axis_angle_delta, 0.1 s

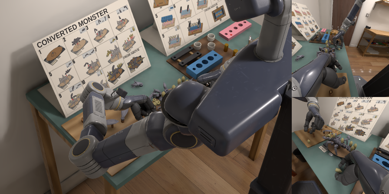R 352 -189 19, -21 47 -86, 91 42 0, 11, tips 15 29 124, 15 65 126, 6 44 75, -10 40 66, -21 39 60. L 367 52 79, -69 -16 -70, -23 97 0, 13, tips 15 -27 125, 15 -67 126, 7 -44 74, -10 -40 66, -21 -39 60. Base. Camera -402 787 1345, 50 -46 -73, -66 -75 1

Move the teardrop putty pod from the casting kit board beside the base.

right position: 0.1 -0.1 0.0; rotation: 0.86 0.50 -0.07 1.3; gripper: 1.1; thumb: -0.1 0.0 0.1; index: 0.0 0.0 0.0; middle: 0.0 0.0 0.0; ring: 0.0 0.0 0.0; little: 0.0 0.0 0.0
left position: 0.0 0.0 0.0; gripper: 1.4; thumb: 0.0 0.0 0.0; index: 0.0 0.0 0.0; middle: 0.0 0.0 0.0; little: -0.1 0.0 -0.1
